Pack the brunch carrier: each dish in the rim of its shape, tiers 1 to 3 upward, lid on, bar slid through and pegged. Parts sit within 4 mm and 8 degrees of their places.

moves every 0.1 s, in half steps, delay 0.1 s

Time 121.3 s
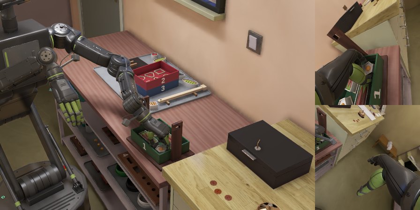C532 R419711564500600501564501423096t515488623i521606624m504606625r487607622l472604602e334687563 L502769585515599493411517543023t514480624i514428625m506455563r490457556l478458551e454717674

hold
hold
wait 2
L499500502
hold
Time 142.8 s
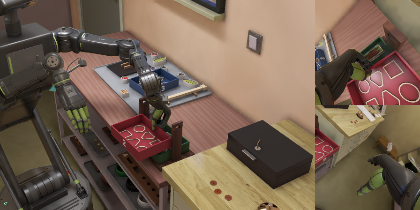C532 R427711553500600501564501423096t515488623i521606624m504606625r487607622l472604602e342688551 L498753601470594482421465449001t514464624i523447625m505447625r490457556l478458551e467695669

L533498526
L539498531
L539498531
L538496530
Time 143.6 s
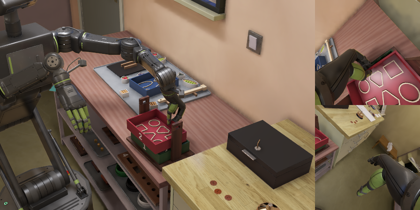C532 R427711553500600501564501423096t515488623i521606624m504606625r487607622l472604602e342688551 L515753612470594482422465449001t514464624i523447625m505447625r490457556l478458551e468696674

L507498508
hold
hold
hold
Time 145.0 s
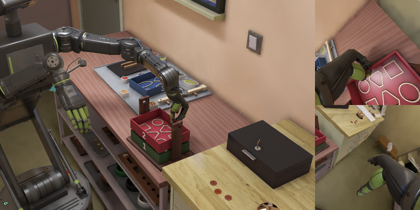C532 R427711553500600501564501423096t515488623i521606624m504606625r487607622l472604602e342688551 L517754614470594482421465449001t514464624i523447625m505447625r490457556l478458551e468696675

L497506500e498498496
L497502500
hold
hold
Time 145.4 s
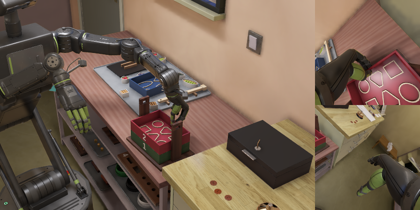C532 R427712553500600501564501423096t515488623i521606624m504606625r487607622l472604602e342688551 L518756615470594482421465449001t514464624i523447625m505447625r490457556l478458551e468696675

hold
L497498500t499489496i500504498m500506497
Lt500496499i500501500m500502499
Lt500501500i500499500m500499500
Lt500503500i500497500m500496500
Lt500503500i500497500
hold
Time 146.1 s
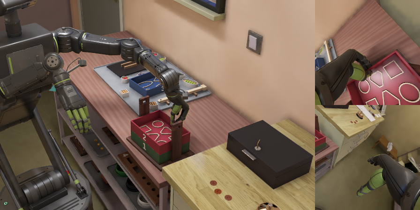C532 R427711553500600501564501423096t515488623i521606624m504606625r487607622l472604602e342688551 L518756615470594482421465449005t514466624i523446625m505446625r490457556l478458551e468696674

Lt500501500i500497500m500497500r500501501l500501501
L494490501t501499500i500497500m500497500r500503503
L496480502501498498500r500502506l500502505
L497460500m501498500r500501504
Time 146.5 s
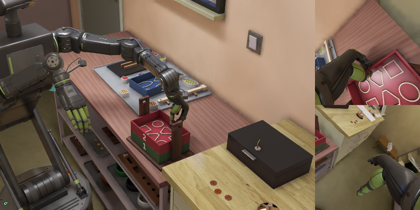C532 R427711553500600501564501423096t515488623i521606624m504606625r487607622l472604602e342688551 L518755615470594482422465449010t514467624i523441625m505441625r490459558l478459552e468696675

L496446499r500500503
L496452499r500500502l501500502
L497464500l501500502
L497480500r500500502
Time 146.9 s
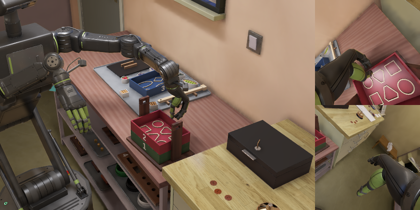C532 R427711553500600501564501423096t515488623i521606624m504606625r487607622l472604602e342688551 L518746615471594482422466448011t515466624i523441625m506440625r490460562l478461556e468692674

L497492500r500500502l500500502
Lr500500502l500500502
Lr500500502
Lr500500502
hold
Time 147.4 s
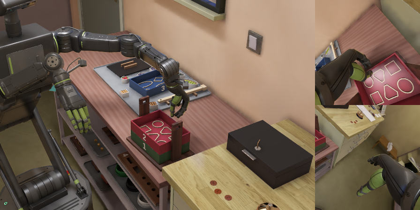C532 R427711553500600501564501423096t515488623i521606624m504606625r487607622l472604602e342688551 L518745614471594482422466448011t515466624i523441625m506440625r490460565l479461559e468692674

L493494502t500512500i500487500m500488500
L488486506500502500500t500518500i500483500m500482500
L478472514503502500500i500483500
L465460524504502501500
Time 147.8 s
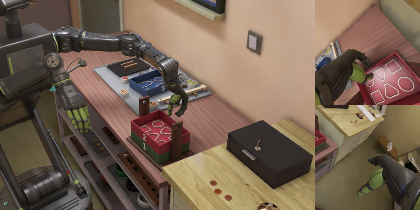C532 R427711553500600501564501423096t515488623i521606624m504606625r487607622l472604602e342688551 L516743615470594483421466449036t515479624i523428625m506427625r490460566l479461559e469691676

L453450537506502502500
L445442549509502501500e504474555
L439444557510504500500
L436448560510504503500e500474557
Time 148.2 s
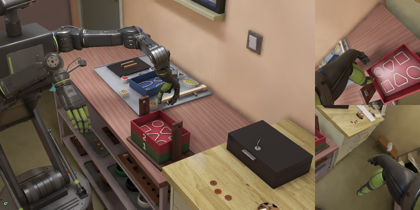C532 R427711553500600501564501423096t515488623i521606624m504606625r487607622l472604602e342688551 L506732624470595488421468448047t515484624i523422625m506422625r490460566l479461559e470687686

L437462566510504503500e496466559
L439482570512504501500e492462561
L439504574513504502500e490470562
L440522575512502504500e490488562
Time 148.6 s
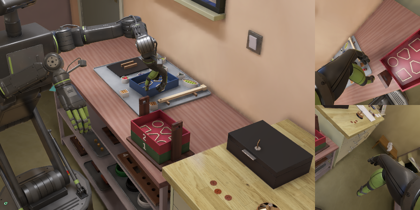C532 R427711553500600501564501423096t515488623i521606624m504606625r487607622l472604602e342688551 L493727639469595496419472448047t515485624i523422625m506422625r490460566l479461559e469680700

L443536575512502504500e491510560
L444542573513504502500e490520557
L446542574513504502500
L449540577512504501500
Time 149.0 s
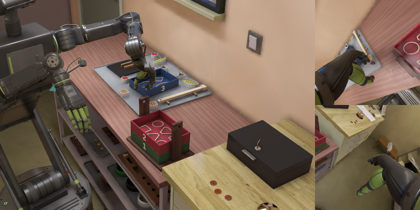C532 R427711553500600501564501423096t515488623i521606624m504606625r487607622l472604602e342688551 L480735656468594505419475447047t515485624i523422625m506422625r490460566l479461559e467681714

L451542578512502501500
L451544578512502504500
L453542577512502504500
L456542577512502501500
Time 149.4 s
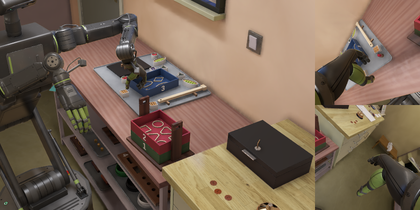C532 R427711553500600501564501423096t515488623i521606624m504606625r487607622l472604602e342688551 L469745673466593514418478447047t515485624i523422625m506422625r490460566l479461559e463688728

L460542579512504501500
L460542582512504501500
L464540583512502501500
L470538579512502501500
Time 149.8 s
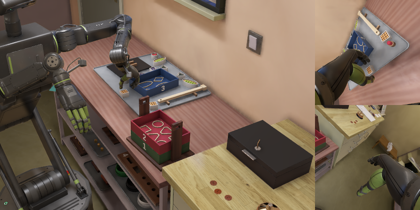C532 R427711553500600501564501423096t515488623i521606624m504606625r487607622l472604602e342688551 L460754692466591523417482448047t515485624i523422625m506422625r490460566l479461559e455694741

L477534570510502500500
L484526555507500500500
L490516537506500499500
L495506521
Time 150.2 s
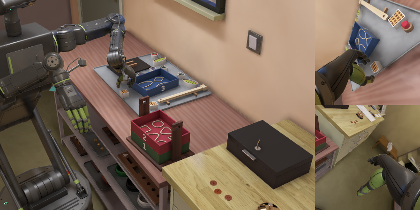C532 R427711553500600501564501423096t515488623i521606624m504606625r487607622l472604602e342688551 L456761706465589528417485447047t515485624i523422625m506422625r490460566l479461559e445697752

L499502509502500501500e496492505
hold
hold
hold
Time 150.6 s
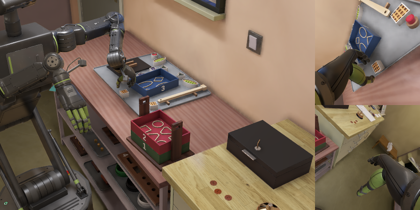C532 R427711553500600501564501423096t515488623i521606624m504606625r487607622l472604602e342688551 L456762708465589530416485447047t515485624i523422625m506422625r490460566l479461559e443696754

L497496500
hold
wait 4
L497504500
L497514500
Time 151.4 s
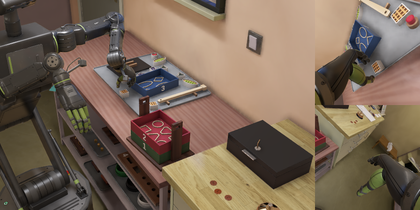C532 R427711553500600501564501423096t515488623i521606624m504606625r487607622l472604602e342688551 L456762708465589530416485447047t515485624i523422625m506422625r490460566l479461559e443696754

L499524502501500498500
L499530502
L497532500
L497528500
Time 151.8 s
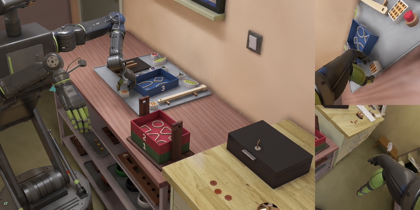C532 R427711553500600501564501423096t515488623i521606624m504606625r487607622l472604602e342688551 L456767708466589530416486447047t515485624i523422625m506422625r490460566l479461559e445695752

L497518500
L497510500
hold
hold
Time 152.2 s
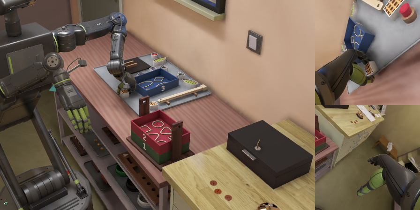C532 R427711553500600501564501423096t515488623i521606624m504606625r487607622l472604602e342688551 L456772708466589530416486447047t515485624i523422625m506422625r490460566l479461559e447695750

hold
Lt500494500i500505500m500504500
hold
Lm500504500
Lt500496500i500505500m500504500
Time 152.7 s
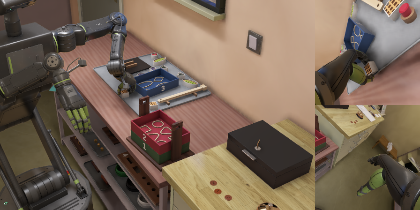C532 R427711553500600501564501423096t515488623i521606624m504606625r487607622l472604602e342688551 L456772708466589530416486447039t515480624i523426625m506425625r490460566l479461559e447695750

Lt500496500i500505500m500504500
Lt500500501m500504500
Lt500498500i500501500m500501500
Lt501491498i500502499m500502499r500500498l500500499
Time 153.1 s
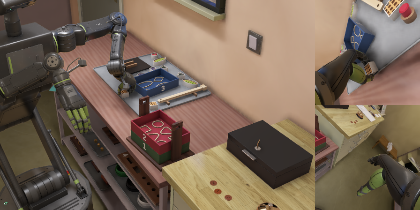C532 R427711553500600501564501423096t515488623i521606624m504606625r487607622l472604602e342688551 L456772708466589530416486447036t515480625i523429626m506429625r490460566l479461559e447695750

Lt501485497i500505499m500504499r500500497l501500497
Lt501485496i499506498m500505498
Lt501486497i499508498m500507498r500500497
Li499509498r500500497l500500498
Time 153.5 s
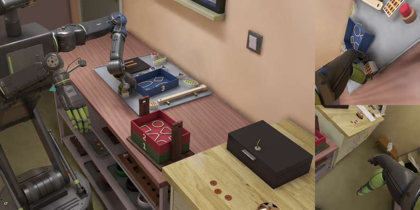C532 R427711553500600501564501423096t515488623i521606624m504606625r487607622l472604602e342688551 L456772708466589530416486447033t515477624i524428625m507428625r490460563l479461557e447695750

Ll500500498
Lr500500497l500500498
Li499508499m499507498r500500497l500499498
L497492498
L497482498r500499497l500499498
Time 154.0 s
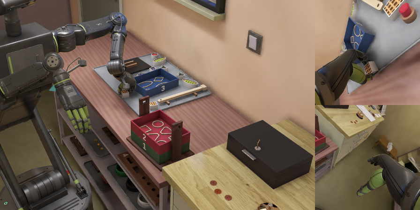C532 R427711553500600501564501423096t515488623i521606624m504606625r487607622l472604602e342688551 L456772708466589530416486447033t515477624i524429625m506428625r490460559l479460554e447695750

L502470494500504500500
L505460486500512500500
L509456474500518500500r499499499l500499499
L513456465500526500500
